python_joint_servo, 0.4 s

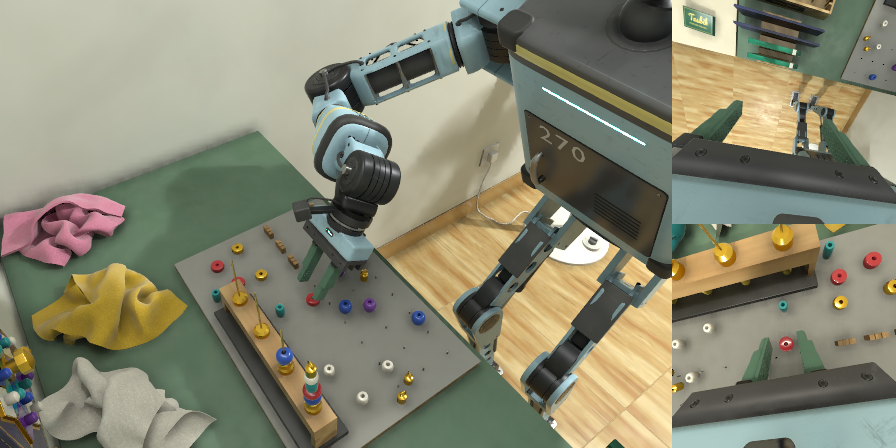R joints 86 35 -69 113 38 -90 -113, 552 -146 60, 51 0 -86, 0 -100 1, 36. L joints 24 128 29 119 134 -89 40, 356 325 352, 0 0 -100, 0 -100 0, 110. Torso joints 399. Base. Camera 821 311 743, -40 -57 -72, -82 57 0
right.servo_j([1.509, 0.619, -1.206, 1.968, 0.671, -1.567, -1.965])
right.gripper.move(0.036)
left.servo_j([0.411, 2.236, 0.501, 2.073, 2.338, -1.554, 0.691])
left.gripper.move(0.110)
torso.move(0.399)
base.move(0.000, 0.000, 0.000)

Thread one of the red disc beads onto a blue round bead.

right.servo_j([1.465, 0.614, -1.235, 1.931, 0.618, -1.509, -1.961])
